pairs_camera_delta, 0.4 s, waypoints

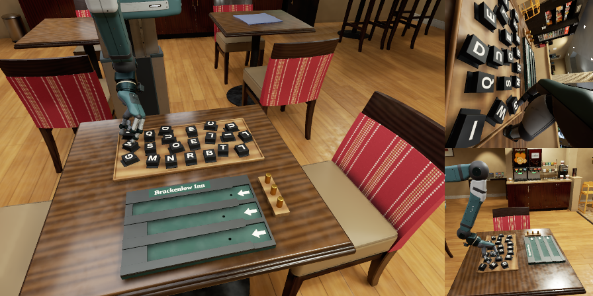R -309 -41 872, -39 90 20, 73 43 -53, 32, tips 15 15 125, 15 79 125, 6 44 75. Camera 1328, 1 -78 -62

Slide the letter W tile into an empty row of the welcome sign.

position x=+2 y=+12 z=+15 rotation rx=-3.8 ry=-5.6 rz=-0.1 grip=-1 thumb thumb_x=+0 thumb_y=+1 thumb_z=-1 index index_x=+0 index_y=+0 index_z=+0 middle middle_x=+0 middle_y=-1 middle_z=-1
